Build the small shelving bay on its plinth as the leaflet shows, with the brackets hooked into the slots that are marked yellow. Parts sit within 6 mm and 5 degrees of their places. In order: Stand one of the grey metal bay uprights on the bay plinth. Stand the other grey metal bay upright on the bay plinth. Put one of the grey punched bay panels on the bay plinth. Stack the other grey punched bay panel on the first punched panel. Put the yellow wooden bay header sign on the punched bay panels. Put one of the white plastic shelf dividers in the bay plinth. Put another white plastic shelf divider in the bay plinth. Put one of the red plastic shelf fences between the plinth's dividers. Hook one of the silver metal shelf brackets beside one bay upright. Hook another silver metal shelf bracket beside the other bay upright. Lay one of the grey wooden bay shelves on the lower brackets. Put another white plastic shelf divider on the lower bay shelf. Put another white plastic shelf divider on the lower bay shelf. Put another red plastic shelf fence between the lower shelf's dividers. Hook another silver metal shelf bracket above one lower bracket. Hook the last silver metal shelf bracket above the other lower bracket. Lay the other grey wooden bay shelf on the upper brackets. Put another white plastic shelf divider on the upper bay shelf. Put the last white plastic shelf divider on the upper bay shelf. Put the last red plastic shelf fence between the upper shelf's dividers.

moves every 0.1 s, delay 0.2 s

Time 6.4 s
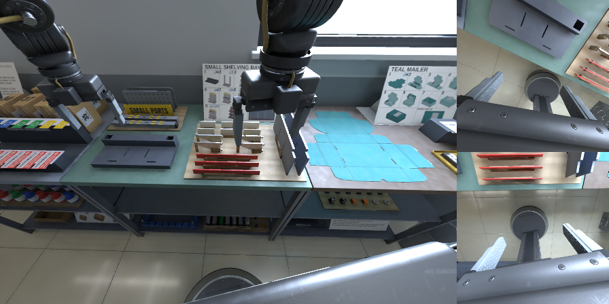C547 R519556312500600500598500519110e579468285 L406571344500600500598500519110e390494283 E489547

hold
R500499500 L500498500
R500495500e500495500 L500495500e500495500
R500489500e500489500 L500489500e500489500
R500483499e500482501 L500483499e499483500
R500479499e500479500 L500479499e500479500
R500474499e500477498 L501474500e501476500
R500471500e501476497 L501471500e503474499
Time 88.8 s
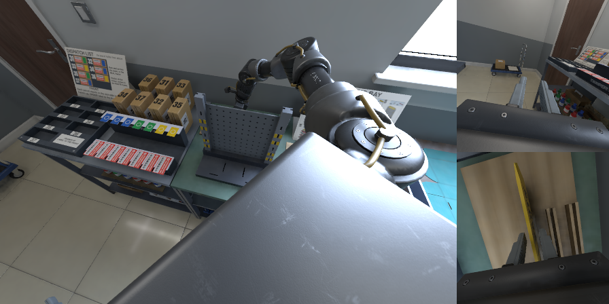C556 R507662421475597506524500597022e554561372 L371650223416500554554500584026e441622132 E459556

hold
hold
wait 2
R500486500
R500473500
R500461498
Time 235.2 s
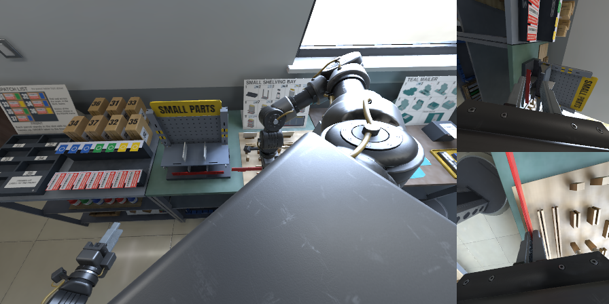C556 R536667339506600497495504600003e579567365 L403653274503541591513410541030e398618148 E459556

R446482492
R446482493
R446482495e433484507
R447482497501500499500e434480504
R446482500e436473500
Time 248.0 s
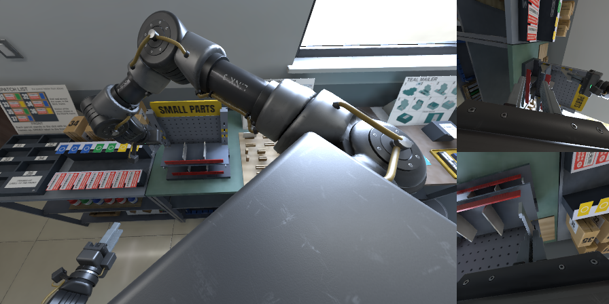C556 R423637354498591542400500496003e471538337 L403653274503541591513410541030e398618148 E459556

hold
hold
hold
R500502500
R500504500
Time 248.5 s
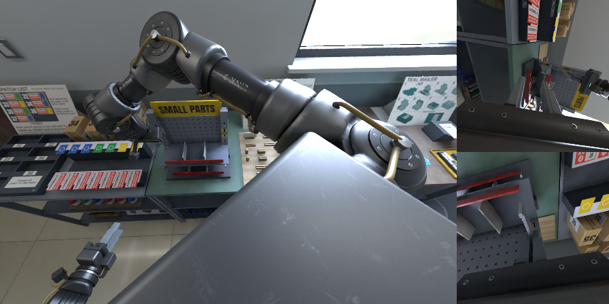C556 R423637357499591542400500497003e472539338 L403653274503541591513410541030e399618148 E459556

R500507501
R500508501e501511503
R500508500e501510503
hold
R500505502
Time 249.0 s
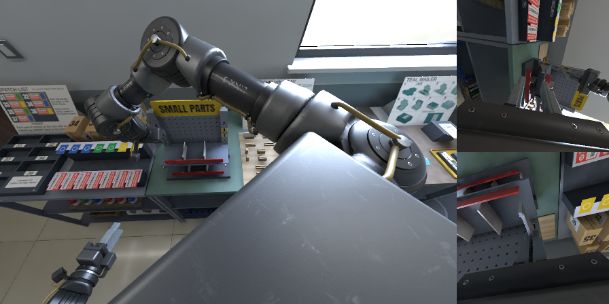C556 R423638357499590544400500497003e471541339 L403653274503541591513410541030e398618148 E459556

hold
hold
R500502501499500500500
R500499500
R500498501498500500500
R500496502495500500500
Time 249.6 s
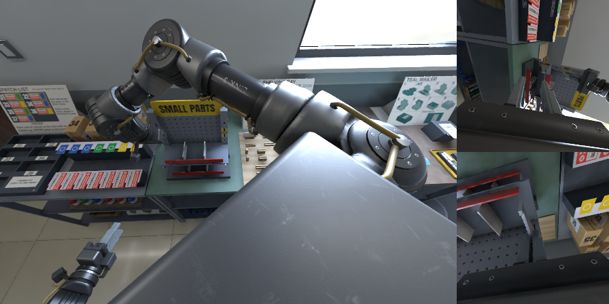C556 R423638357499590543400500497003e472541338 L403653274503541591513410541030e398618148 E459556

R500496503494500500500
R500496502494500500500
R500498502496500500500
hold
hold
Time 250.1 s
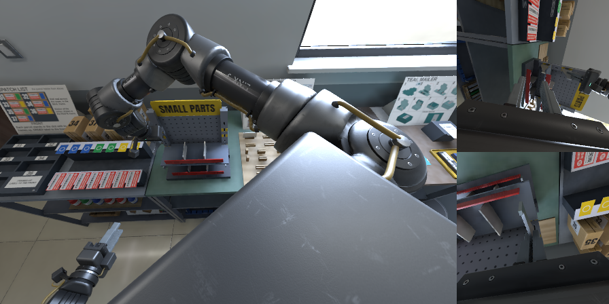C556 R423637357499594535400500497003e474540341 L403653274503541591513410541030e399618148 E459556

hold
R500502501
R501504501500500500500
R501506500
R501507500499500500500
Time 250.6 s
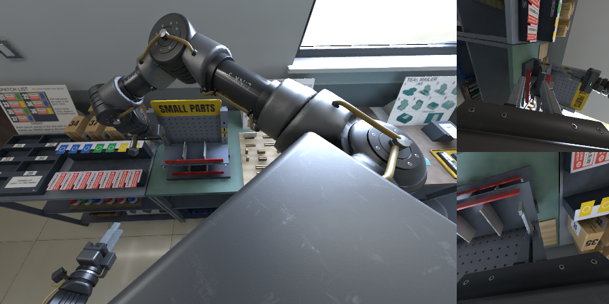C556 R423637357499594535400500497003e474540341 L403653274503541591513410541030e399618148 E459556

hold
R500507501
hold
hold
hold
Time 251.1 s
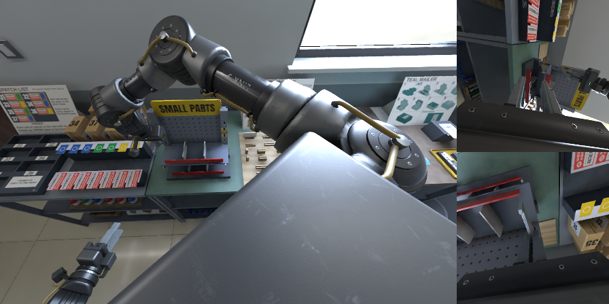C556 R422638357499594535400500497003e474541341 L403653274503541591513410541030e398618148 E459556

R500502501499500500500
R500500499
R500498499496500500500
R500496498493500500500
R500496499494501500500
hold
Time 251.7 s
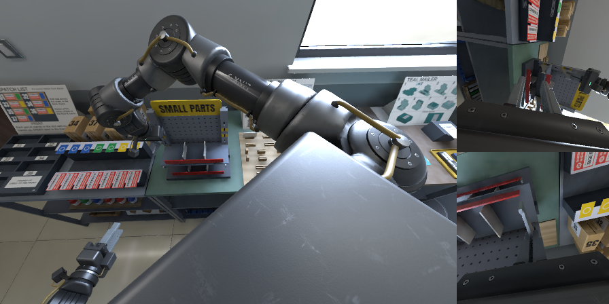C556 R423638356499595532400500497003e475540342 L403653274503541591513410541030e399618148 E459556

hold
hold
hold
R501500499
R501501498
R501502498
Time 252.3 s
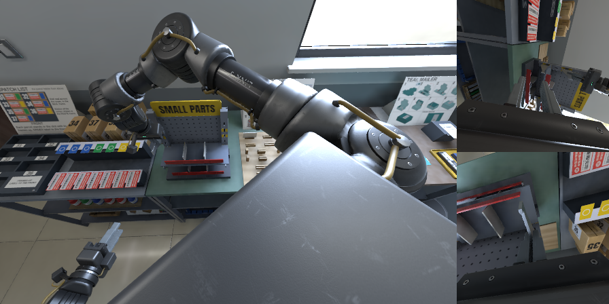C556 R423637356499596528400500498003e476540342 L403653274503541591513410541030e399618148 E459556

R500503498
R500504500
R500504501
R500505501
R500506501
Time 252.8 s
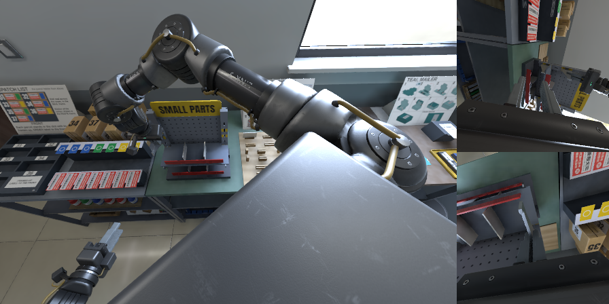C556 R423638356499596529400500498003e475541342 L403653274503541591513410541030e399618148 E459556

hold
hold
hold
hold
hold
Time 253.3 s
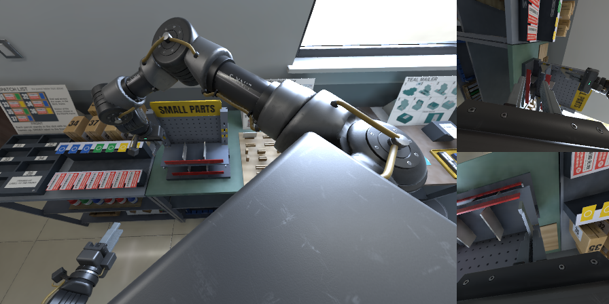C556 R423639356499596529400500498003e475542342 L403653274503542591513410541030e399618147 E459556

R501501500
R500502500
hold
hold
hold
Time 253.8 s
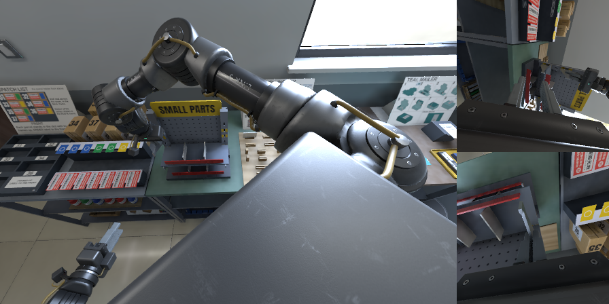C556 R423640356499596529400500498003e475542342 L403653274503541591513410541030e398618148 E459556

R501502500499500500523
hold
hold
hold
hold
hold
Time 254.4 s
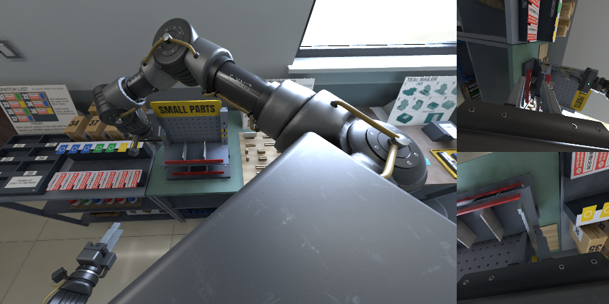C556 R423640356499596529400500498026e475542342 L403653274503541591513410541030e399618148 E459556

hold
hold
R500486496
R503474492
R517469489500505500500
R534477489500511500500e520477515
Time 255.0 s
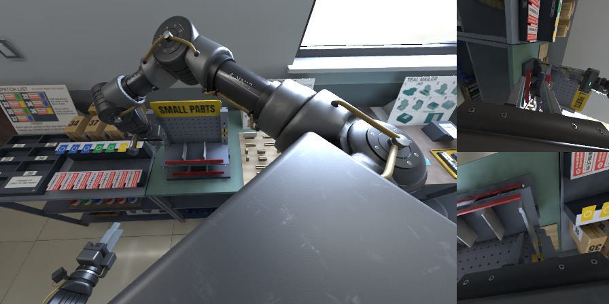C556 R423635354499596528400499498026e476539342 L403653274503542591513410541030e399618147 E459556

R549491492499515500500
R558504496499516500500
R561513499499516500500
R561516501499516500500e531505524
R561518501499516499500e528500519
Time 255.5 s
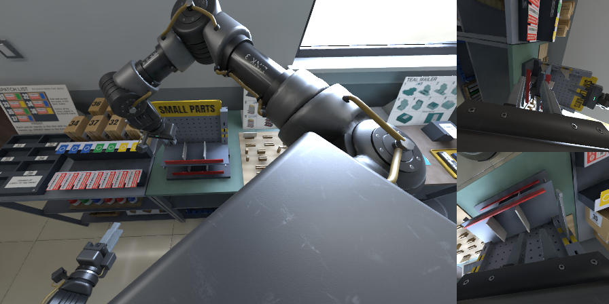C556 R445632351504596528402498520026e489534353 L403653274503541591513410541030e398618148 E459556

R560518501499516499500e529500518
R560518503499516498500e530506518
R560518505499516498500
R559519506499515498500
R559519507500515498500
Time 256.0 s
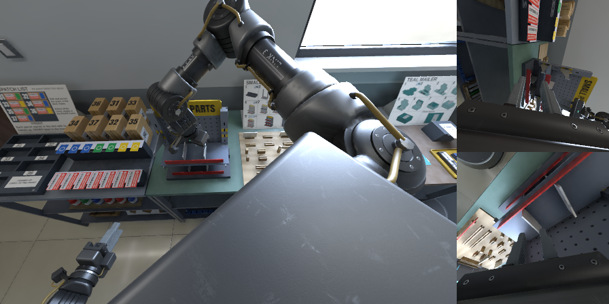C556 R475640353513596524411500546026e504536363 L403653274503541591513410541030e399618148 E459556

R559519507500515498500
R558518508500515497500
R558518509500515497500
R558518511501515497500
R558518512501516497500
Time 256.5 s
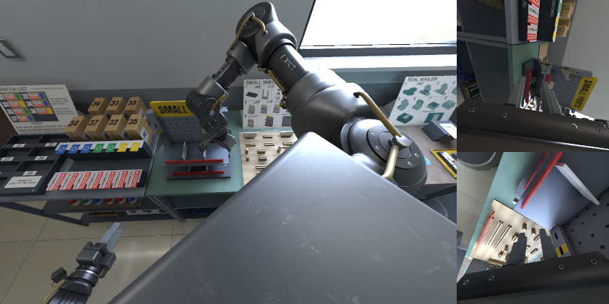C556 R503649356522596520426503567026e524544371 L403653274503541591513410541030e398618148 E459556

R558517513501515497500
R558516514501515496500
R558516515501515496500
R557515516502515496500
R557515517502515496500e551516494
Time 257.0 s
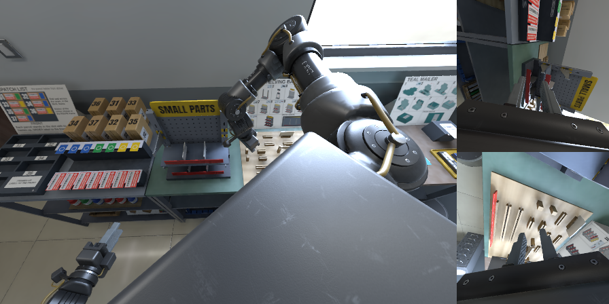C556 R535659363533594514448506585026e548551373 L403653274503541591513410541030e398618148 E459556

R556515519502515496500e552515492
R557515520503515496500e549513490
R556514522503515496500e543514488
R555514523503515495500
R553515524504515495500
